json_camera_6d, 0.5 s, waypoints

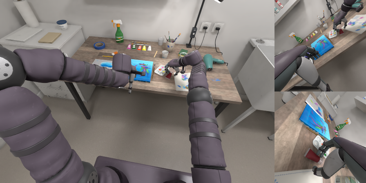R 273 -144 1026, 10 46 88, -83 -45 33, 37, tips 15 16 139, 24 68 141, 6 68 141, -9 32 70, -22 32 63. L -31 -49 775, 0 65 76, -17 75 -64, 114, tips 15 24 137, 21 -109 141, 4 -109 140, -13 -110 136, -28 -111 118. Camera 715, 0 -65 -76
{"right": {"position": [0.273, -0.144, 1.026], "rotation": [-0.549, 0.763, -0.341, -0.830, -0.449, 0.330], "gripper": 0.037, "thumb": [0.015, 0.016, 0.139], "index": [0.024, 0.068, 0.141], "middle": [0.006, 0.068, 0.141], "ring": [-0.009, 0.032, 0.070], "little": [-0.022, 0.032, 0.063]}, "left": {"position": [-0.031, -0.049, 0.775], "rotation": [0.985, 0.129, -0.112, -0.171, 0.748, -0.641], "gripper": 0.114, "thumb": [0.015, 0.024, 0.137], "index": [0.021, -0.109, 0.141], "middle": [0.004, -0.109, 0.140], "ring": [-0.013, -0.110, 0.136], "little": [-0.028, -0.111, 0.118]}}

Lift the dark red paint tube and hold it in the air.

{"right": {"position": [0.266, -0.139, 1.030], "rotation": [-0.547, 0.765, -0.341, -0.828, -0.434, 0.354], "gripper": 0.037, "thumb": [0.015, 0.016, 0.139], "index": [0.024, 0.068, 0.141], "middle": [0.006, 0.068, 0.141], "ring": [-0.009, 0.032, 0.070], "little": [-0.022, 0.032, 0.063]}, "left": {"position": [-0.031, -0.049, 0.775], "rotation": [0.985, 0.130, -0.111, -0.171, 0.748, -0.641], "gripper": 0.114, "thumb": [0.015, 0.024, 0.137], "index": [0.021, -0.109, 0.141], "middle": [0.004, -0.109, 0.140], "ring": [-0.013, -0.110, 0.136], "little": [-0.028, -0.111, 0.118]}}
